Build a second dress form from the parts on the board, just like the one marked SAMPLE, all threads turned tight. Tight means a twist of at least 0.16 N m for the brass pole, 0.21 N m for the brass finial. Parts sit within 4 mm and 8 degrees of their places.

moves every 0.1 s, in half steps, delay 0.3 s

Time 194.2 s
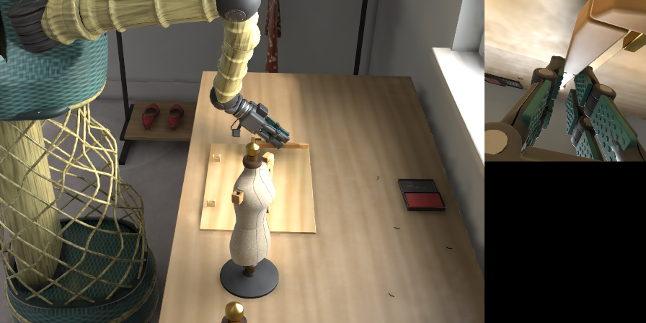C536 R532789677576565497504500600015e497649617

R535472386502508529500
R534470388504508528500
R534470388503510526500
R531476399501508525500e472422539
R528480411500506523500e485428577
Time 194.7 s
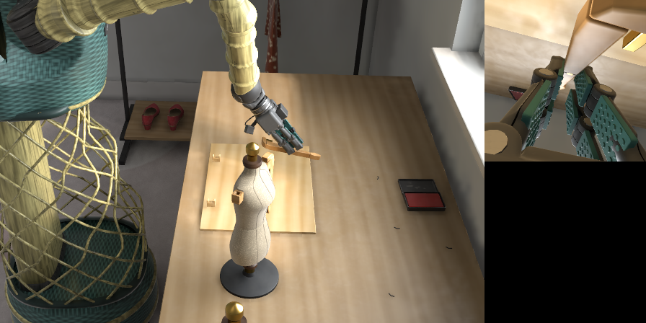C536 R541778650559581494510500599015e485628599

R524482424501506518500e496436609
R519484443502506514500e505452617
R515488458501504510500e511468630
R512492463498504509500e516486654
R512494463498504509500e516500656
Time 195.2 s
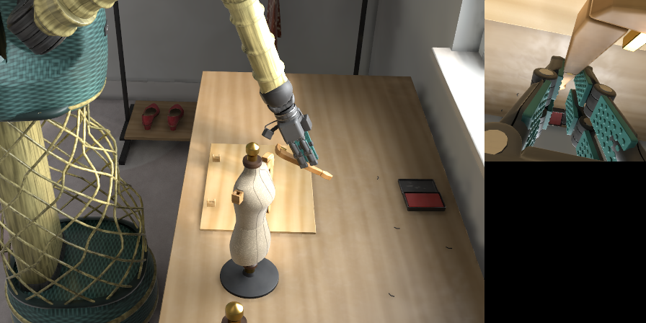C536 R548772624540591494517499599015e479610609

R511492466500502508500e513512632
R514488456501502510500e514522604
R519482424503506518500e522544596
R529476398505508526500e530560566
R530474387506508527500e533566520
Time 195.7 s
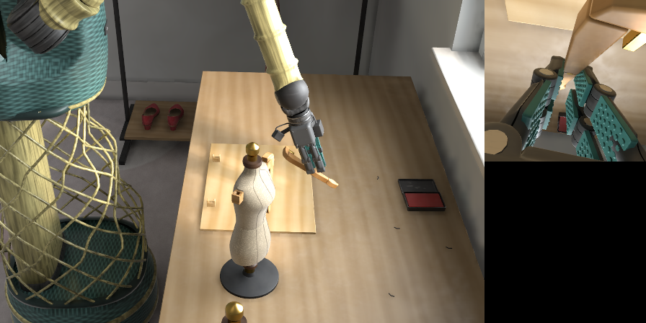C536 R552769613532595494520500598015e482609642

R525474385506508527500
R518472382506508527500
R513470382508510527500e526552430
R508472383508510527500e524554416
R500472385508508527500e518552403
